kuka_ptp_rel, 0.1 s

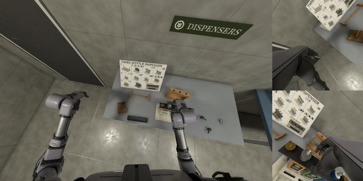R joints -22 8 121 -5 -64 20, 360 -324 161, 0 0 -100, 97 -25 0, 44, tips 15 17 124, 23 76 126, 5 76 125, -11 40 66, -27 38 59. L joints -6 35 122 29 -89 -2, 395 405 241, -22 22 -95, -92 26 28, 96, tips 15 12 123, 26 -105 124, 5 -106 125, -16 -106 122, -40 -102 103. Torso joints 729. Base. Camera 216 -1 917, 36 -1 -93, -3 -100 0

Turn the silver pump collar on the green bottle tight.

R: PTP_REL {A1 -1.86, A2 4.31, A3 0.36, A4 1.89, A5 1.26, A6 3.08}
R: GRIP(42.4)
R: SET_thumb({thumb_x -1.3, thumb_y -1.1, thumb_z 0.0})
L: PTP_REL {A1 0.05, A2 -0.49, A3 0.04, A4 -0.31, A5 -0.19, A6 -0.17}
SET_base({forward 0.1, left 0.2, turn_left 0.06})
